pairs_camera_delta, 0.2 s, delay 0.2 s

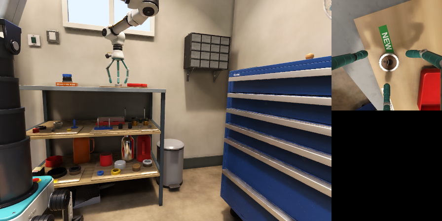R -322 -195 1129, -2 99 13, 71 -7 70, 90, tips 0 -51 200, 45 26 199, -44 26 200. Base. Camera 849, 3 -99 -13

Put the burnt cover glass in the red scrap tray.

position x=+0 y=+12 z=+4 rotation rx=+0.0 ry=+0.0 rz=-0.1 grip=-13 thumb thumb_x=+0 thumb_y=+9 thumb_z=+0 index index_x=-8 index_y=-4 index_z=+0 middle middle_x=+8 middle_y=-5 middle_z=+0 | base forward=+0 left=+0 turn_left=+0.0
